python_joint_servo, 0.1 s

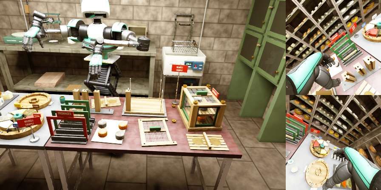R joints 90 53 -60 106 -113 93 -133, 520 -204 411, 0 0 -100, 100 -1 0, 96, tips 15 -12 123, 21 106 124, 4 106 125, -13 107 122, -28 104 102. L joints 86 59 -78 110 56 -79 64, 534 226 278, 1 0 -100, -98 -20 -1, 49, tips 15 -15 124, 21 -78 125, 4 -78 125, -12 -79 122, -27 -81 110. Torso joints 327. Base. Camera 1572 832 766, -85 -23 -47, -27 96 3
right.servo_j([1.570, 0.917, -1.048, 1.849, -1.975, 1.625, -2.323])
right.gripper.move(0.096)
right.move_thumb(0.015, -0.012, 0.123)
right.move_index(0.021, 0.106, 0.124)
right.move_middle(0.004, 0.106, 0.125)
right.move_ring(-0.013, 0.107, 0.122)
right.move_little(-0.028, 0.104, 0.102)
left.servo_j([1.503, 1.025, -1.366, 1.926, 0.970, -1.386, 1.114])
left.gripper.move(0.049)
left.move_thumb(0.015, -0.015, 0.124)
left.move_index(0.021, -0.078, 0.125)
left.move_middle(0.004, -0.078, 0.125)
left.move_ring(-0.012, -0.079, 0.122)
left.move_little(-0.027, -0.081, 0.110)
torso.move(0.327)
base.move(0.000, 0.000, 0.000)

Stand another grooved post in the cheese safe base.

right.servo_j([1.573, 0.916, -1.046, 1.848, -1.973, 1.628, -2.323])
left.servo_j([1.561, 1.033, -1.438, 1.926, 0.988, -1.380, 1.148])
left.move_index(0.021, -0.079, 0.125)
left.move_middle(0.004, -0.079, 0.125)
left.move_ring(-0.012, -0.078, 0.122)
